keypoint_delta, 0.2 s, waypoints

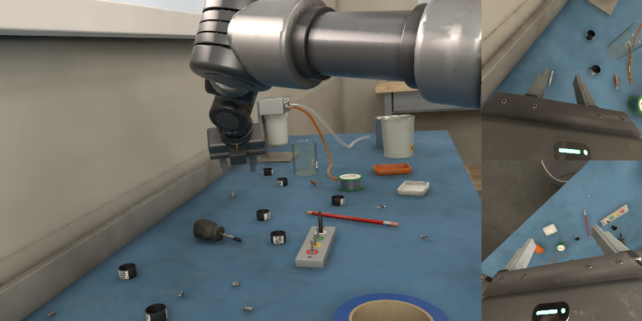R 331 -6 799, 0 100 0, -69 0 -72, 110. L -25 228 999, -2 71 71, 100 -1 3, 48. Camera 1145, -2 21 98, 100 9 0

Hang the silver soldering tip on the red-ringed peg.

R500500500 L484517496513499501488500500
